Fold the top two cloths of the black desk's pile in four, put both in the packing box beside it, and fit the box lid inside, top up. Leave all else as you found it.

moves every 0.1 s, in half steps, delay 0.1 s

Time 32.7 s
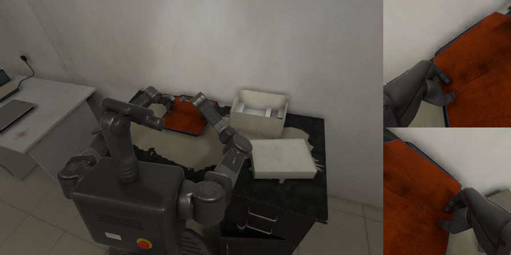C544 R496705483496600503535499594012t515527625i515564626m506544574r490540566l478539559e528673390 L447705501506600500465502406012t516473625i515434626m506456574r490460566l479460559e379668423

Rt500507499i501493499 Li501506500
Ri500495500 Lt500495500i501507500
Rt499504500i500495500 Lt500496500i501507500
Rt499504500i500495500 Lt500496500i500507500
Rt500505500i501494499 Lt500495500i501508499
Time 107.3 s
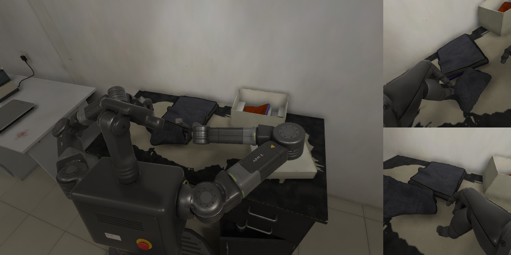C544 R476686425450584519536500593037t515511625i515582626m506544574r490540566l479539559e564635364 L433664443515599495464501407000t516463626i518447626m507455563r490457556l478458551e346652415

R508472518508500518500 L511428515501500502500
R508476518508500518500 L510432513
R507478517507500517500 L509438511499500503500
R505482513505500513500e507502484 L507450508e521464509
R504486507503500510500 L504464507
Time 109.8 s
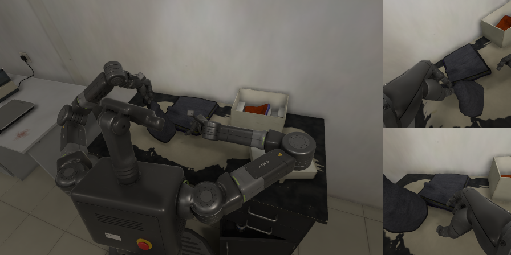C544 R478678431434571525536500593037t515511625i515582626m506544574r490540566l479539559e569638356 L436643448513599495464500407000t516463626i518447626m507455563r490457556l478458551e355639420

hold
hold
hold
hold
hold
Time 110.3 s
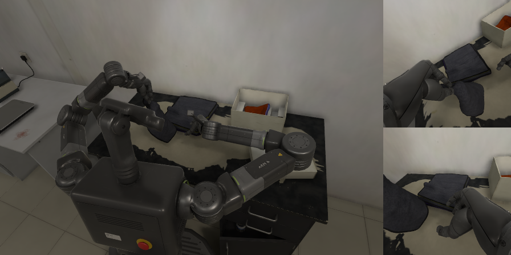C544 R478678431434571525536500593037t515511625i515582626m506544574r490540566l479539559e569638356 L436643448513599495464500407000t516463626i518447626m507455563r490457556l478458551e355639420

hold
hold
Rt500496500i500504500 L499498498500502500500
R498500501501498502500t500490500i500509500 L499498498500506500500
R495502503500496504500t500485500i500514500 L499498498500512500500
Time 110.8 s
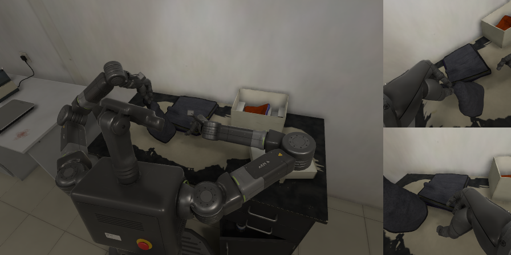C544 R478678431434571525536500593037t515511625i515583626m506544574r490540566l479539559e569638356 L436643448513599495464500407000t516463626i518447626m507455563r490457556l478458551e355639420

R493502504501492506500t500483499i500516499 L499496498500516500500
R490502506502490508500t500485498i500515497 L499496498500522500500
R489504509503488510500 L499498498502526499500
R487506510501488511500i500503499 L500498500502530499500
R487506510502486512500i500503499 L500498500500530500500
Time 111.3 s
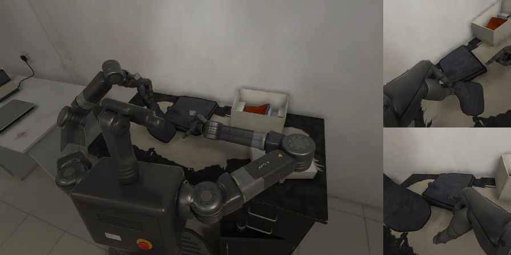C544 R476679433429567521530501595069t515489623i515603625m506544574r490540566l479539559e569640356 L436643448512599493450500413000t516463626i518447626m507455563r490457556l478458551e354640420

R487506510502486512500 L499496498500530500500
R487504510502486512500 L501498497500532500500
R487504510502486512500 L499498498500532500500
R487506510504486511500 L499498498500532500500
R487506510504486511500 L499498498500530500500
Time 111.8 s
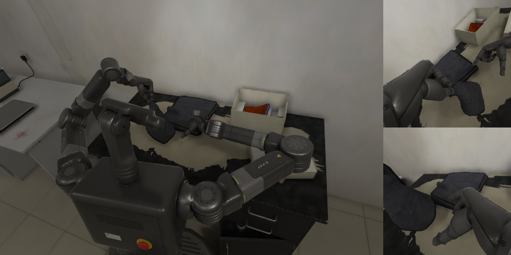C544 R473680435420559513518502598071t515488623i515604624m506544574r490540566l479539559e569642357 L436643448510599490429500429000t516463626i518447626m507455563r490457556l478458551e354643420

R485504511501486511500 L501498497500530500500
R487504510501488511500 L500496500500530500500
R487504510501488511500 L499496498499530498500
R490506506503490510500 L499498498499526498500
R490502506502492508500 L501498497500520500500
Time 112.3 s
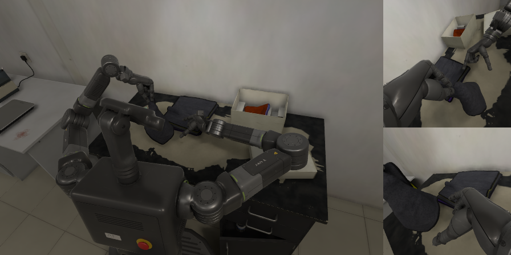C544 R469682438414551505507501600071t515488623i515604624m506544574r490540566l479539559e567642360 L436642448507599488414500449000t517463626i518447626m507455563r490457556l478458551e356645420

R493500504501494506500 L501498497500514500500
R497498502 L501498497500508500500
L499498498500504500500
hold
hold
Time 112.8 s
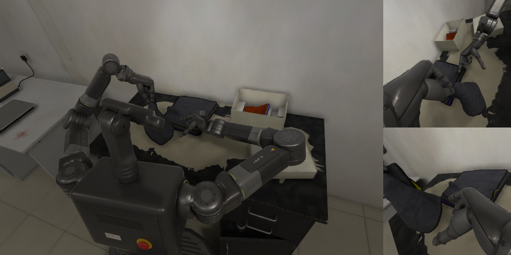C544 R468682439412547502502500600071t515488623i515604624m506544574r490540566l479539559e566640363 L436643448506599487409500460000t517463626i518447626m507455563r490457556l478458551e357645421

hold
hold
hold
hold
hold
hold
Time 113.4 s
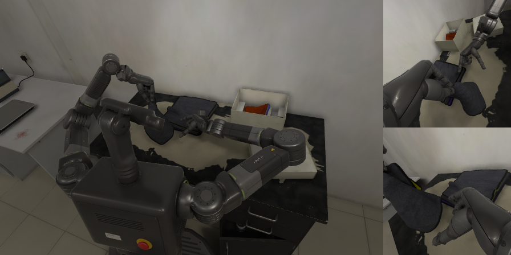C544 R468682439412547502502500600071t515488623i515604624m506544574r490540566l479539559e566640363 L436643448506599487408500460000t517463626i518447626m507455563r490457556l478458551e357645421

hold
hold
hold
hold
hold
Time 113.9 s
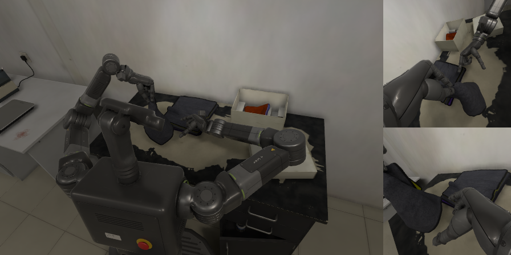C544 R468682439412547502502500600071t515488623i515604624m506544574r490540566l479539559e566640363 L436643448506599487409500460000t517463626i518447626m507455563r490457556l478458551e357645421

hold
hold
hold
hold
hold
hold
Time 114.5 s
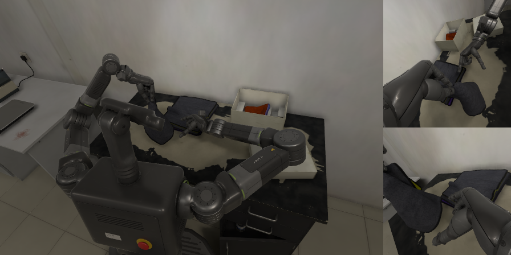C544 R468682439412547502502500600071t515488623i515604624m506544574r490540566l479539559e566640363 L436643448506599487409500460000t517463626i518447626m507455563r490457556l478458551e357645421

hold
hold
hold
hold
hold
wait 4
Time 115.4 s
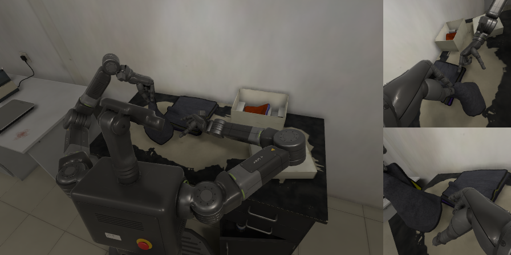C544 R468682439412547502502500600071t515488623i515604624m506544574r490540566l479539559e566640363 L436643448506599487409500460000t517463626i518447626m507455563r490457556l478458551e357645421

hold
hold
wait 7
Rt500499500i500503499m500500501
Rt500493498i501510496m499504513r500499505l500499501
Rt500485492i503517490m498527535r498509529l500500517
